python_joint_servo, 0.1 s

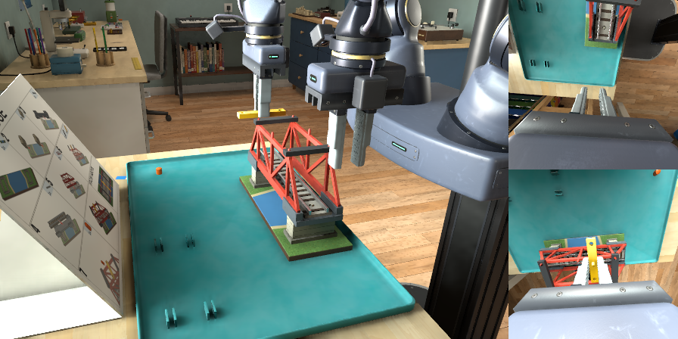R joints -26 39 2 102 -25 51 46, 425 -34 212, 0 -1 -100, -1 -100 1, 15. L joints 16 19 17 115 -34 52 -67, 397 245 225, 0 0 -100, -100 0 0, 22. Torso joints 541. Base. Camera 666 700 444, -27 -87 -42, -96 29 1
right.servo_j([-0.450, 0.676, 0.035, 1.786, -0.440, 0.894, 0.799])
right.gripper.move(0.015)
left.servo_j([0.272, 0.338, 0.301, 2.005, -0.591, 0.903, -1.169])
left.gripper.move(0.022)
torso.move(0.541)
base.move(0.000, 0.000, 0.000)

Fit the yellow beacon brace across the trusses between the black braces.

right.servo_j([-0.532, 0.670, 0.046, 1.854, -0.428, 0.860, 0.897])
right.gripper.move(0.000)
